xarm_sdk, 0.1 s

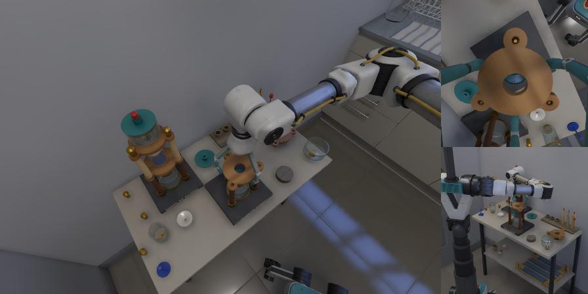R 495 -293 199, 0 1 -100, 0 100 1, 109, tips 0 -59 199, 53 31 200, -53 31 200. Base. Camera 395 33 835, 26 -50 -83, -92 -40 -4
arm.set_servo_cartesian([494.7, -293.4, 198.6, 179.7, 0.1, 179.8])
arm.set_gripper_position(527)
arm.move_thumb(0.0, -59.2, 199.3)
arm.move_index(52.7, 30.6, 199.5)
arm.move_middle(-53.3, 31.4, 199.7)
base.move(0.0, 0.0, 0.0)

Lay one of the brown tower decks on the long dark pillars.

arm.set_servo_cartesian([494.4, -292.8, 191.2, 179.7, 0.1, 179.8])
arm.set_gripper_position(455)
arm.move_thumb(0.0, -40.2, 198.5)
arm.move_index(27.7, 15.6, 197.5)
arm.move_middle(-28.8, 16.8, 198.6)
base.move(-0.1, 0.1, 0.0)
